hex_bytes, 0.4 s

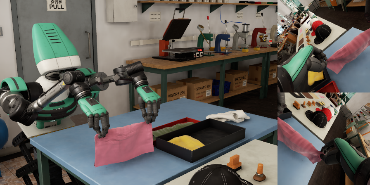R -142 406 1067, 3 100 -3, 73 -5 -68, 0, tips 17 43 122, 23 57 125, 7 55 123, -10 43 56, -22 42 51. L 31 404 1213, 2 100 -5, -57 5 82, 0, tips 17 -44 122, 23 -58 124, 7 -56 124, -10 -43 56, -22 -42 51. Base. Camera 555, 0 23 97, 100 1 0

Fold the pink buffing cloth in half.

800800800800800800FFF800800800800800800800800800800800800800800800800800800800800800FFF800800800800800800800800800800800800800800800800800800
